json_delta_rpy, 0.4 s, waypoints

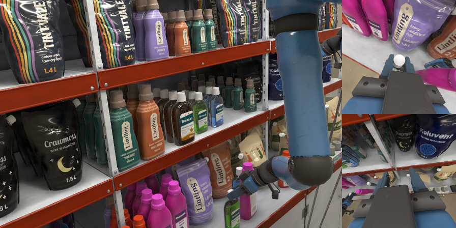R 546 -209 569, 72 35 -60, 44 -90 0, 57. L 319 285 164, 56 52 -65, 69 -73 0, 30. Base. Camera -627 782 810, 92 -27 -28, -31 -95 -8

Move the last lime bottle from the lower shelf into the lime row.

{"right": {"position": {"x": 0.1, "y": 0.0, "z": 0.0}}, "left": {"position": {"x": 0.4, "y": 0.3, "z": 10.8}, "rotation": {"roll": 0.1, "pitch": 0.0, "yaw": 0.0}, "grip": 0.21}, "base": {"forward": 0.2, "left": -0.1, "turn_left": 0.0}}
